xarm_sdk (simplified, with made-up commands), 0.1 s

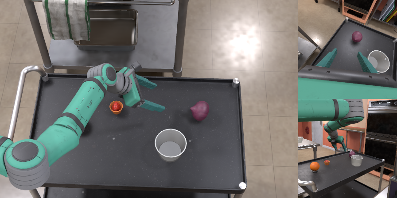R 517 -608 966, 40 -51 -76, -79 -61 0, 86. Camera -327 -907 2449, 48 19 -86, 36 -93 0
arm.set_servo_cartesian([517.4, -607.6, 966.0, -179.8, -40.6, -52.2])
arm.set_gripper_position(571)

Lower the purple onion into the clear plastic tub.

arm.set_servo_cartesian([531.6, -653.3, 966.8, -180.2, -41.7, -53.3])
